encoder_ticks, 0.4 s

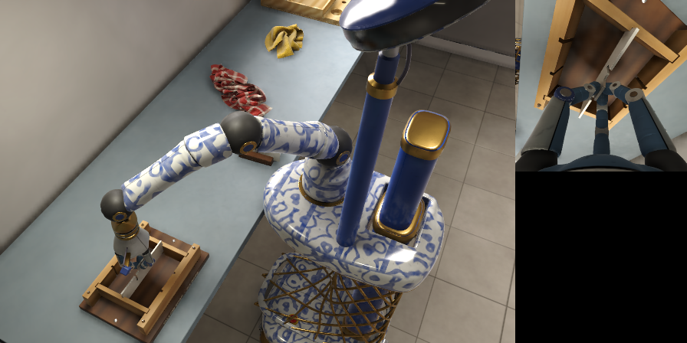R joints -60 49 -12 71 12 62 46, 401 463 101, -2 1 -100, 100 0 -2, 0, tips 0 -9 146, 5 5 146, -5 5 146. Torso joints 582. Base. Camera -184 900 1232, 30 -58 -76, -89 -46 -1
1369,2606,1914,2851,2180,2752,2577,0,0,-9,146,5,5,146,-5,5,146,582,0,0,2048

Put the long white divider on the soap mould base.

1370,2614,1917,2857,2181,2737,2576,34,0,18,128,-25,-14,117,25,-14,116,582,0,0,2048
